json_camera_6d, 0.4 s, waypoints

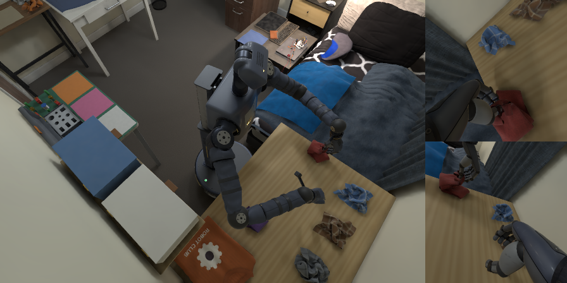R 506 287 1176, 3 44 90, 98 -20 6, 45, tips 15 17 125, 21 77 126, 4 77 125, -13 78 122, -28 79 109. L 673 48 1346, -22 23 95, -72 -69 0, 0, tips 17 -44 122, 21 -59 125, 3 -51 125, -12 -50 122, -28 -52 109. Base. Camera 1310, -3 -44 -90
{"right": {"position": [0.506, 0.287, 1.176], "rotation": [-0.205, -0.876, 0.436, 0.978, -0.196, 0.064], "gripper": 0.045, "thumb": [0.015, 0.017, 0.125], "index": [0.021, 0.077, 0.126], "middle": [0.004, 0.077, 0.125], "ring": [-0.013, 0.078, 0.122], "little": [-0.028, 0.079, 0.109]}, "left": {"position": [0.673, 0.048, 1.346], "rotation": [-0.658, 0.683, -0.319, -0.721, -0.693, 0.003], "gripper": 0.000, "thumb": [0.017, -0.044, 0.122], "index": [0.021, -0.059, 0.125], "middle": [0.003, -0.051, 0.125], "ring": [-0.012, -0.050, 0.122], "little": [-0.028, -0.052, 0.109]}, "base": [0.000, 0.000, 0.000]}

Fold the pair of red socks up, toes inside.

{"right": {"position": [0.507, 0.287, 1.176], "rotation": [-0.197, -0.879, 0.434, 0.980, -0.190, 0.061], "gripper": 0.046, "thumb": [0.015, 0.015, 0.125], "index": [0.021, 0.078, 0.125], "middle": [0.004, 0.077, 0.125], "ring": [-0.013, 0.078, 0.122], "little": [-0.028, 0.079, 0.109]}, "left": {"position": [0.686, 0.069, 1.359], "rotation": [-0.682, 0.666, -0.303, -0.690, -0.723, -0.035], "gripper": 0.000, "thumb": [0.019, -0.069, 0.109], "index": [0.020, -0.045, 0.119], "middle": [0.005, -0.041, 0.120], "ring": [-0.012, -0.050, 0.122], "little": [-0.028, -0.052, 0.109]}, "base": [0.000, 0.000, 0.001]}
